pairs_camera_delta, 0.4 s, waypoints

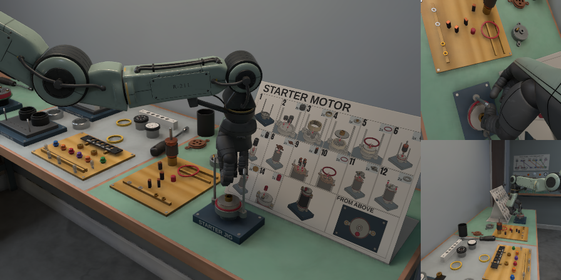R 36 105 965, -3 99 -10, 0 10 100, 3, tips 22 40 129, 24 73 131, 8 52 90, -13 49 80. Base. Camera 580, -1 -91 -42

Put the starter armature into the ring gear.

position x=+0 y=-12 z=-2 rotation rx=+10.0 ry=+0.3 rz=-2.3 thumb thumb_x=+0 thumb_y=+0 thumb_z=+0 index index_x=+0 index_y=+0 index_z=+0 middle middle_x=+0 middle_y=+0 middle_z=+0 ring ring_x=+0 ring_y=+0 ring_z=+0 | base forward=+0 left=+0 turn_left=+0.0
